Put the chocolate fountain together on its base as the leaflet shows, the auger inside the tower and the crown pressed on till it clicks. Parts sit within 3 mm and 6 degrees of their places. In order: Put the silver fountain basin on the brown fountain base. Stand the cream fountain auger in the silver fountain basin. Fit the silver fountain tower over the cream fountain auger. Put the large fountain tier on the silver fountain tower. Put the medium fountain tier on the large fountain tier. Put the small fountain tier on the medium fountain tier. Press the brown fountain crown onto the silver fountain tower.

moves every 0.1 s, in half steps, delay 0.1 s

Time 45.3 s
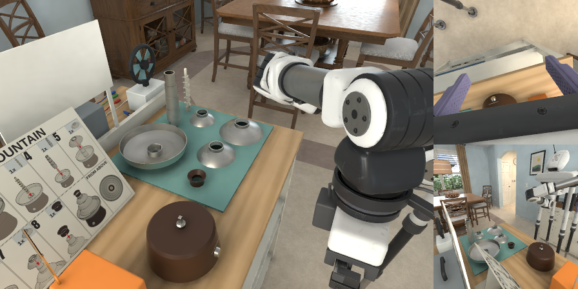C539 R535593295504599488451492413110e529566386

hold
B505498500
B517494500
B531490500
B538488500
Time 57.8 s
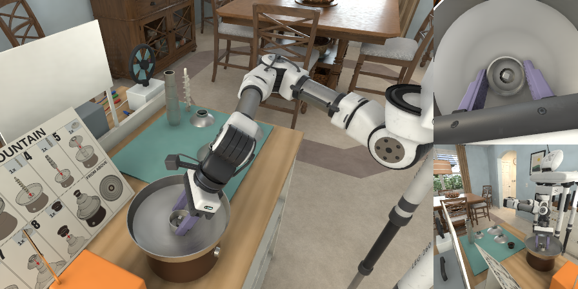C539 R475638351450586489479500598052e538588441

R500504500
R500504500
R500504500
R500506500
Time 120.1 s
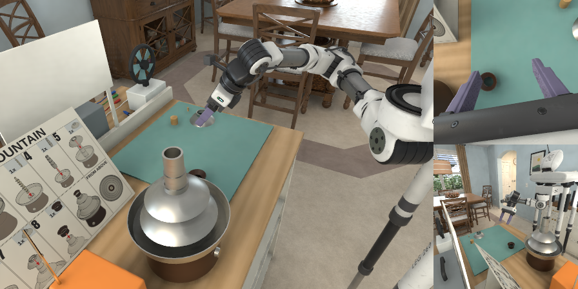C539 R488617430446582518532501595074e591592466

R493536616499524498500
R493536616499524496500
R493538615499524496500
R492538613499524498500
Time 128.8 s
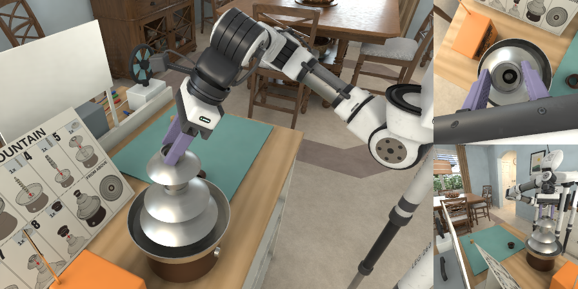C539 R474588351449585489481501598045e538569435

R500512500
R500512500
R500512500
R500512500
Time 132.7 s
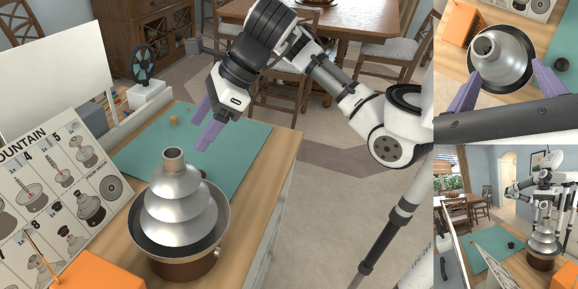C539 R488585363449586493488501599074e549568444

R508568592501522496500
R498574587501522497500
R493578583501520497500
R484582577501518497500
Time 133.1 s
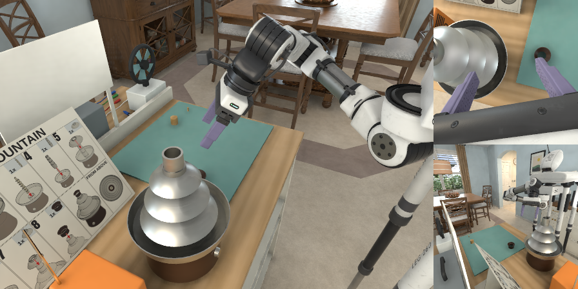C539 R490598382450587501504501600086e561578455

R480586572499518498500
R478590567499516498500
R477592561499514498500e524556515
R475596555501512497500e519558512
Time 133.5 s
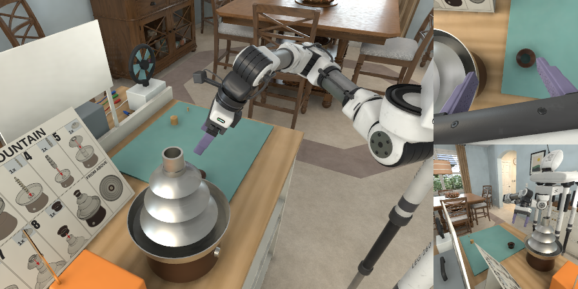C539 R487616397452588507516501599086e569588460

R476598546502512499500
R479602537500510500500
R483598525500506500500
R489584517500504500500
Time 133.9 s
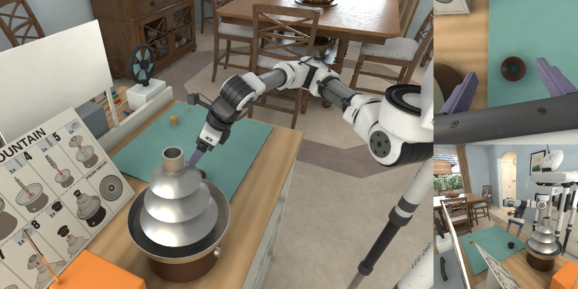C539 R482636406454588511524501597086e572599462

R494562508
R499534503
hold
hold
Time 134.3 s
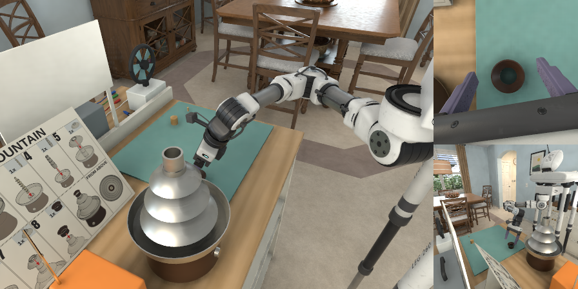C539 R481650408454588512526501597086e573606462

hold
hold
R499522498
R497546499
R497558499
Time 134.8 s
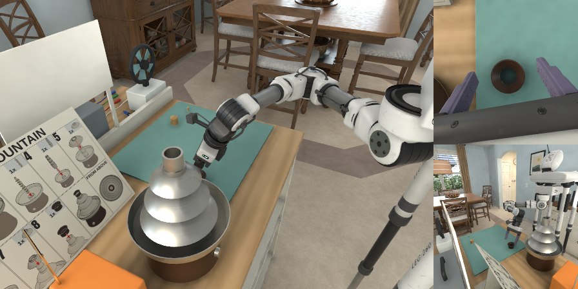C539 R481651408454588512526501597086e573607462

R498550501
R500530500
R502512499
hold
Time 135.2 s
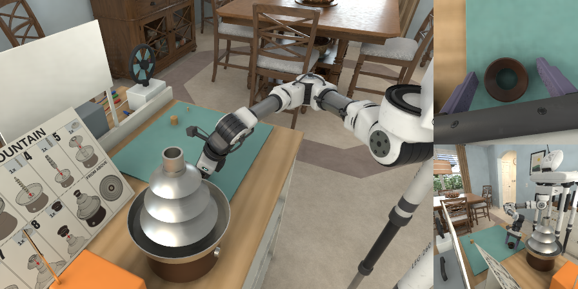C539 R480661408454588512526501597086e574612462

R500500500500500500460
R500500500500500500460
R500500500500500500460
hold
R500500500500500500463
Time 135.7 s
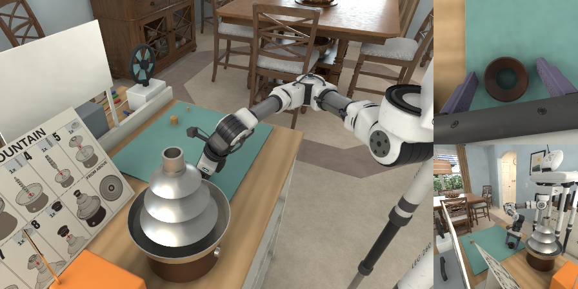C539 R480661408454588512526501597079e574612462

hold
hold
hold
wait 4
R500474500
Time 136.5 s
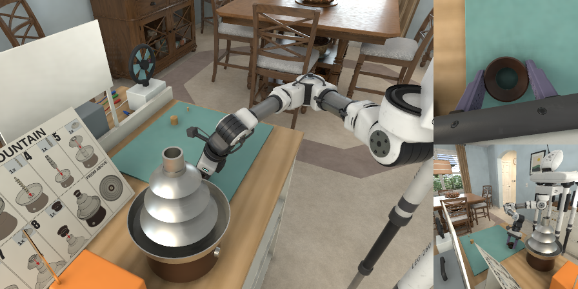C539 R480661408454588512526501597057e574612462

R499446498
R499416496
R499400492500498500500
R501390489
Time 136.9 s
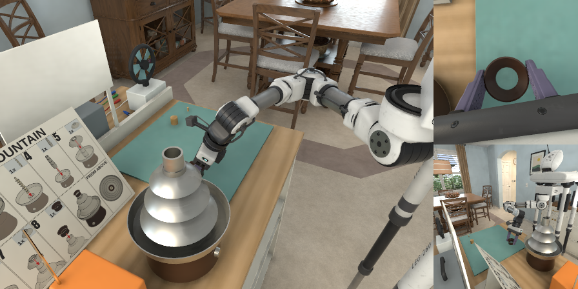C539 R480649407454588512526501597057e573607462

R499390484500496500500
R496392476500494500500
R496392470500492500500
R497394465500492500500
